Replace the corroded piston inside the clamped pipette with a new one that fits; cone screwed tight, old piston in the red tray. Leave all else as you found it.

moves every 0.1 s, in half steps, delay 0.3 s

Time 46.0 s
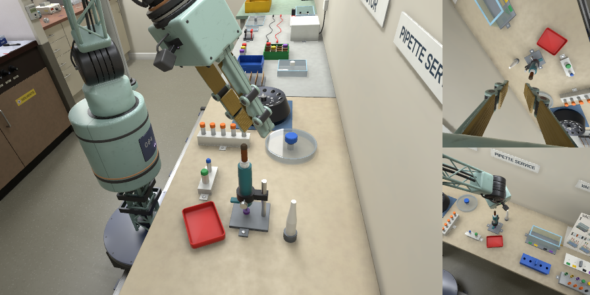C538 R507578372545589504443525578049e416437450

R490542510524526501500
R498552504522524501500
R506558502520520501500
R510552502514512503500
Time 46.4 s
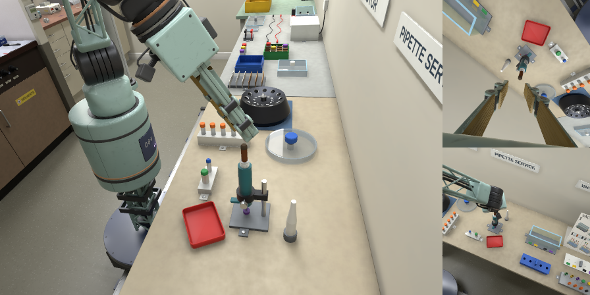C538 R502583376548587508463512592049e413437450

R508538502
R504520504
R502510502
hold
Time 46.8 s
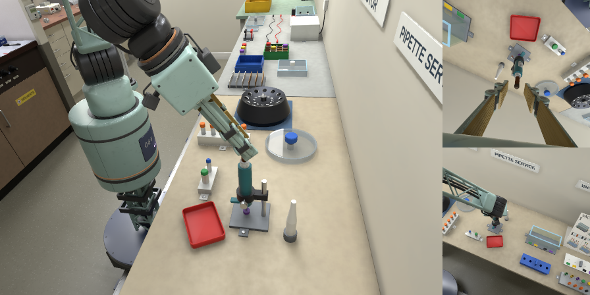C538 R503595377549586513475500597049e417441441

hold
hold
hold
hold
R500500500500500500460
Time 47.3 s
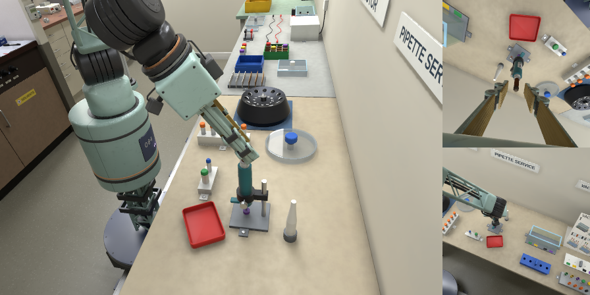C538 R503597377549586513475500597049e419442440

R500500500500500500460
R500500500500500500460
R500500500500500500464
hold
hold
